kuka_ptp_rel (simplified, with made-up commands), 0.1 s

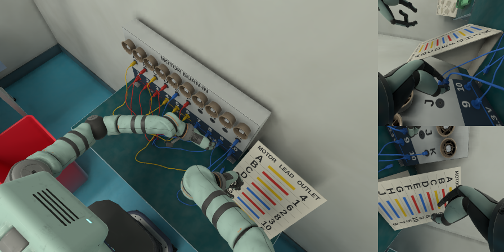R joints 137 59 -118 126 -138 102 -132, 464 -218 302, -2 -57 -82, 100 -3 0, 12, tips 13 22 104, 13 57 105, 6 36 62. L joints 60 30 -43 91 75 -49 -29, 587 -39 187, 57 -26 -78, 1 95 -31, 2, tips 13 -29 104, 13 -50 105, 6 -37 53. Torso joints 228. Base. Camera 226 -191 1075, 36 27 -89, 66 -75 4

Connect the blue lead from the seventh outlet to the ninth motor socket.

R: GRIP(12.5)
L: PTP_REL {A1 1.02, A2 -0.61, A3 0.00, A4 -2.92, A5 2.01, A6 0.64, A7 -2.79}
L: GRIP(0.4)
L: SET_thumb({thumb_x 0.0, thumb_y -3.0, thumb_z -1.0})
L: SET_index({index_x 0.0, index_y 2.0, index_z -1.0})
